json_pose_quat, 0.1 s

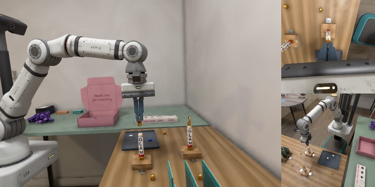R 691 -59 180, 0 0 -100, -96 -27 0, 3. Camera 802 -620 329, -18 98 -11, 98 17 -6
{"arm": {"position": [0.691, -0.059, 0.180], "rotation": [0.001, 0.796, -0.605, 0.000], "gripper": 0.003}}

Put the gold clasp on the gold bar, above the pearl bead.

{"arm": {"position": [0.690, -0.058, 0.176], "gripper": 0.000}}
